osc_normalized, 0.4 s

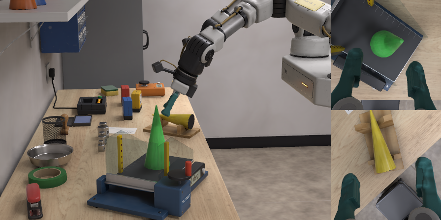R 439 -391 223, 38 -19 -90, -52 -85 -4, 69. L 560 102 235, 46 -7 -88, -16 -99 0, 55. Camera 661 1580 645, -6 -96 -27, -100 7 -1

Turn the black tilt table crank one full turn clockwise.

[0.000, 0.000, 0.000, 0.000, 0.000, 0.000, -0.93, -0.220, 0.449, -0.039, 0.002, 0.039, 0.124, 0.99]
